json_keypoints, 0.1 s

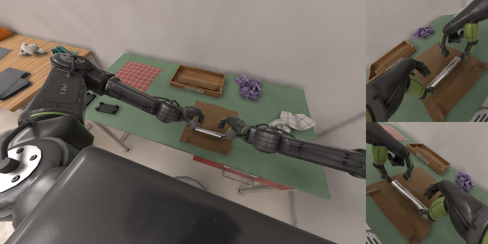R 403 -60 917, -1 26 -97, 93 35 9, 37, tips 15 21 125, 24 73 125, 6 73 126, -10 40 66, -21 39 60. L 399 65 916, -1 -26 -97, -94 34 -8, 37, tips 15 -21 125, 24 -73 126, 7 -73 126, -10 -40 66, -21 -39 60. Base. Head 20 58. Camera 88 24 1433, 50 18 -85, 34 -94 0
{"right": {"points": [403.8, -91.2, 1032.5, 376.4, -70.0, 914.1, 429.8, -49.8, 919.2], "thumb": [15.1, 20.7, 124.5], "index": [24.1, 73.3, 125.5], "middle": [6.1, 72.8, 125.5], "ring": [-10.1, 39.7, 66.4], "little": [-20.9, 38.8, 59.7]}, "left": {"points": [399.4, 96.7, 1031.5, 371.8, 74.9, 913.3, 425.4, 55.6, 918.2], "thumb": [15.2, -21.0, 124.6], "index": [23.7, -72.8, 125.6], "middle": [6.7, -73.5, 125.6], "ring": [-10.0, -40.4, 66.2], "little": [-21.0, -39.2, 59.7]}, "base": [0.0, 0.0, 0.000], "head": [0.350, 1.012]}

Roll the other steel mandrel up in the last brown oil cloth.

{"right": {"points": [395.9, -93.5, 1039.1, 370.0, -79.3, 919.3, 420.1, -52.6, 925.2], "thumb": [15.2, 20.8, 124.5], "index": [23.7, 72.3, 125.9], "middle": [6.1, 72.6, 125.5], "ring": [-10.2, 39.7, 66.6], "little": [-20.7, 38.8, 59.5]}, "left": {"points": [391.9, 98.6, 1037.6, 365.2, 83.9, 918.1, 415.2, 58.3, 923.4], "thumb": [15.3, -21.5, 124.7], "index": [23.6, -72.8, 125.6], "middle": [6.3, -74.2, 125.9], "little": [-20.6, -39.3, 59.8]}}
